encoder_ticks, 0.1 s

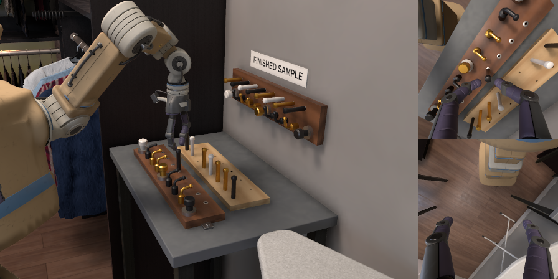R joints 162 5 -117 89 -77 68 75, 324 -122 1105, 0 0 -100, 0 100 0, 126, tips 0 -74 146, 0 74 147. L joints 142 4 83 120 62 41 52, 180 543 968, 0 0 -100, -18 98 0, 24, tips 0 20 146, 0 -20 147. Torso joints 380. Base. Camera 919 -323 1423, -55 75 -36, 81 59 1
3886,2101,712,3057,1175,2819,2897,126,0,-74,146,0,74,147,3659,2097,2991,3418,2758,2513,2640,24,0,20,146,0,-20,147,380,0,0,2048

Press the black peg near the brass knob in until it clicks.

3886,2101,712,3058,1175,2818,2898,126,0,-74,146,0,74,147,3659,2098,2991,3418,2758,2513,2640,15,0,16,146,0,-15,147,380,0,0,2048
